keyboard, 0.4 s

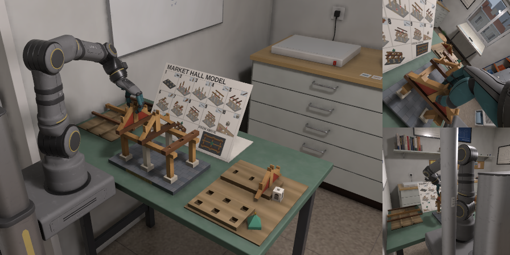R -207 603 1255, 0 100 1, 82 1 -57, 23, tips 13 22 104, 17 56 105, 3 57 105. Base. Camera 803, 0 48 88, 100 0 0

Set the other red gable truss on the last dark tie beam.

> r24 s1
